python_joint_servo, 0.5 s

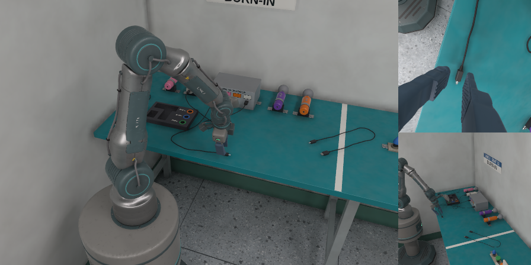R joints 11 7 134 24 28 29, 444 -35 837, 26 14 -95, 83 47 30, 26. Torso joints 16. Base. Camera -373 -735 1724, 55 57 -61, 71 -70 -1
arm.servo_j([0.199, 0.119, 2.340, 0.425, 0.486, 0.501])
arm.gripper.move(0.026)
torso.move(0.016)
base.move(0.000, 0.000, 0.000)

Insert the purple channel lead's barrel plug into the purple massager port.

arm.servo_j([0.181, 0.202, 2.351, 0.508, 0.398, 0.426])
arm.gripper.move(0.018)
